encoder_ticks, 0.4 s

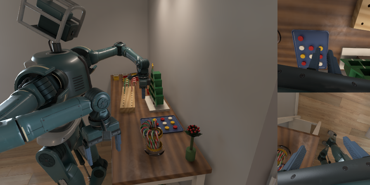R joints 113 90 -109 134 -87 93 -86, 301 -344 239, 0 0 -100, -77 -64 0, 96. L joints 99 55 -105 114 -89 81 59, 416 230 194, 0 0 -100, -1 100 0, 18. Torso joints 472. Base. Camera 458 -819 679, -6 91 -40, 100 6 -3
3339,3068,811,3569,1061,3107,1072,96,3173,2671,849,3342,1041,2966,2715,18,472,0,0,2048

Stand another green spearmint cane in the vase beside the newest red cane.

3330,3069,803,3570,1049,3095,1072,96,3161,2891,851,3393,1009,2991,3123,21,479,0,0,2048
